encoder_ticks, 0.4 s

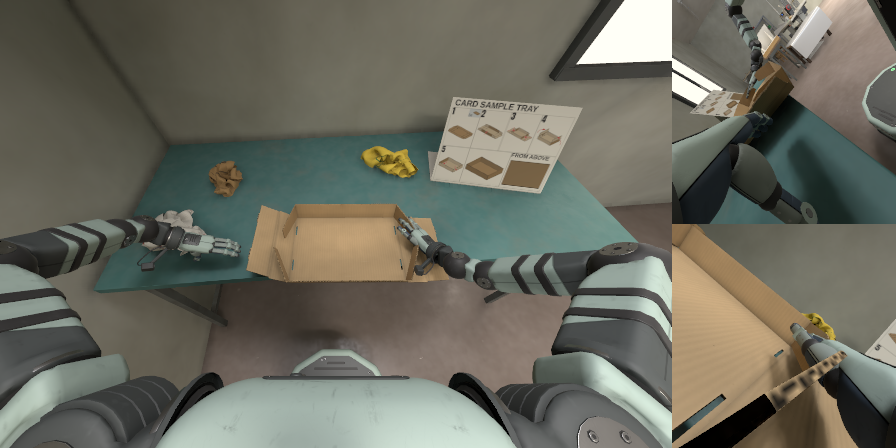R joints 89 54 29 101 -31 20 -73, 513 -233 794, 28 33 -90, 93 16 34, 25, tips 47 87 63, 21 120 82, 4 129 85, -15 122 82. L joints 104 58 24 73 0 -62 -130, 440 363 831, 1 -21 -98, -3 98 -21, 81, tips 13 31 89, 18 -110 90, 3 -111 91, -11 -111 88. Torso joints 744. Base. Head 0 55. Camera 127 1 1466, 57 0 -82, 0 -100 0
3065,2658,2380,3200,1690,2275,1222,25,47,87,63,21,120,82,4,129,85,-15,122,82,3232,2711,2318,2883,2045,1343,566,81,13,31,89,18,-110,90,3,-111,91,-11,-111,88,744,0,0,2048,2048,2673

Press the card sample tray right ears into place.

3245,2719,2348,3338,1834,2303,1244,26,46,87,63,21,122,80,4,130,84,-15,123,81,3231,2712,2318,2883,2044,1343,566,81,12,31,89,18,-110,90,3,-111,91,-11,-111,88,744,0,0,2048,2048,2673
